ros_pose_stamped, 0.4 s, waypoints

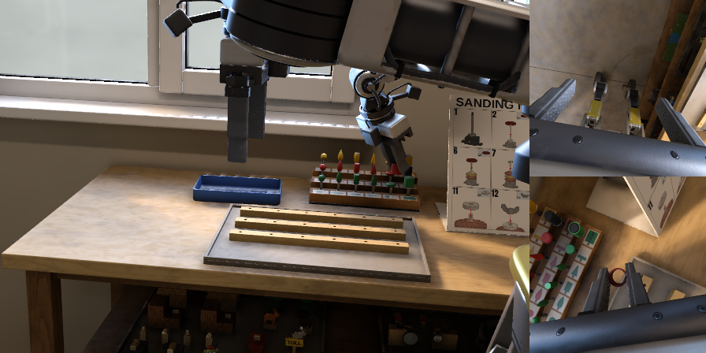R 190 -581 130, -38 -30 -88, -63 77 1, 22. L 399 64 314, 0 0 -100, 0 -100 0, 110. Base. Camera 259 846 502, 14 -95 -28, -99 -16 4
right_pose: {position: {x: 0.1904, y: -0.5811, z: 0.1297}, orientation: {x: 0.327, y: -0.912, z: 0.079, w: 0.234}}
right_gripper: {position: 0.0222}
left_pose: {position: {x: 0.3986, y: 0.0642, z: 0.3142}, orientation: {x: 1.000, y: 0.000, z: 0.000, w: 0.000}}
left_gripper: {position: 0.1100}
base: {forward: 0.0000, left: 0.0000, turn_left: 0.000}

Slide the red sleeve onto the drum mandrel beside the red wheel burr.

right_pose: {position: {x: 0.1665, y: -0.7108, z: 0.1281}, orientation: {x: 0.279, y: -0.927, z: 0.071, w: 0.239}}
right_gripper: {position: 0.0181}
left_pose: {position: {x: 0.3986, y: 0.0642, z: 0.3139}, orientation: {x: 1.000, y: 0.000, z: 0.000, w: 0.000}}
base: {forward: 0.0001, left: 0.0000, turn_left: 0.000}
